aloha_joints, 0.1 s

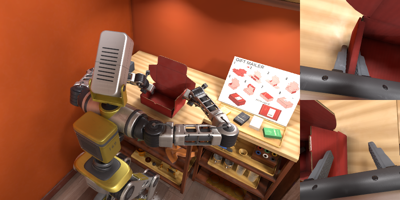R joints 91 62 -94 115 -104 52 -125, 497 -188 108, 49 35 -80, 13 -94 -33, 76. L joints 69 35 -81 105 -136 79 -111, 522 113 25, 52 -2 -85, -3 -100 0, 14. Torso joints 317. Base. Camera -462 -555 1036, 61 42 -67, 55 -83 -2
[1.202, 0.612, -1.410, 1.827, -2.382, 1.376, -1.943, 0.13, 1.588, 1.087, -1.647, 2.003, -1.813, 0.905, -2.185, 0.69, 0.317, 0.000, 0.000, 0.000]

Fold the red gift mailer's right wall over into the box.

[1.190, 0.612, -1.420, 1.819, -2.405, 1.358, -1.938, 0.13, 1.573, 0.997, -1.644, 1.991, -1.877, 0.920, -2.088, 0.69, 0.316, 0.000, 0.000, 0.000]
